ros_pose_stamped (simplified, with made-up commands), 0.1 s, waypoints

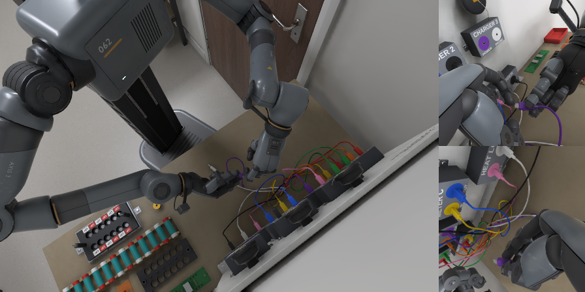R 485 -101 175, 48 88 4, 29 -12 -95, 1, tips 17 38 123, 24 56 125, 6 55 125, -14 42 57. L 503 -61 201, -29 -24 -93, -53 85 -5, 9, tips 18 -28 107, 26 -64 108, 6 -44 74, -13 -40 66. Base. Camera 587 -229 911, -25 23 -94, 82 56 -8
right_pose: {position: {x: 0.4850, y: -0.1014, z: 0.1748}, orientation: {x: -0.691, y: 0.061, z: -0.286, w: 0.661}}
right_gripper: {position: 0.0011}
right_thumb: {thumb_x: 0.0167, thumb_y: 0.0376, thumb_z: 0.1225}
right_index: {index_x: 0.0243, index_y: 0.0558, index_z: 0.1246}
right_middle: {middle_x: 0.0056, middle_y: 0.0546, middle_z: 0.1246}
right_ring: {ring_x: -0.0135, ring_y: 0.0424, ring_z: 0.0566}
left_pose: {position: {x: 0.5031, y: -0.0610, z: 0.2010}, orientation: {x: 0.265, y: -0.945, z: 0.076, w: 0.177}}
left_gripper: {position: 0.0092}
left_thumb: {thumb_x: 0.0178, thumb_y: -0.0280, thumb_z: 0.1066}
left_index: {index_x: 0.0255, index_y: -0.0639, index_z: 0.1077}
left_middle: {middle_x: 0.0056, middle_y: -0.0436, middle_z: 0.0735}
left_ring: {ring_x: -0.0131, ring_y: -0.0404, ring_z: 0.0659}
base: {forward: 0.0000, left: 0.0000, turn_left: 0.000}

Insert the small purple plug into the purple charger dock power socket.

right_pose: {position: {x: 0.5071, y: -0.1699, z: 0.1944}, orientation: {x: -0.679, y: 0.217, z: -0.329, w: 0.620}}
right_gripper: {position: 0.0000}
right_thumb: {thumb_x: 0.0227, thumb_y: 0.0745, thumb_z: 0.1016}
right_index: {index_x: 0.0227, index_y: 0.0357, index_z: 0.1148}
right_middle: {middle_x: 0.0056, middle_y: 0.0355, middle_z: 0.1129}
right_ring: {ring_x: -0.0133, ring_y: 0.0411, ring_z: 0.0579}
left_pose: {position: {x: 0.4800, y: -0.0315, z: 0.2125}, orientation: {x: 0.235, y: -0.959, z: 0.005, w: 0.157}}
left_gripper: {position: 0.0113}
left_thumb: {thumb_x: 0.0175, thumb_y: -0.0273, thumb_z: 0.1075}
left_index: {index_x: 0.0257, index_y: -0.0653, index_z: 0.1085}
left_middle: {middle_x: 0.0056, middle_y: -0.0436, middle_z: 0.0752}
left_ring: {ring_x: -0.0131, ring_y: -0.0404, ring_z: 0.0672}
base: {forward: 0.0001, left: 0.0000, turn_left: 0.000}
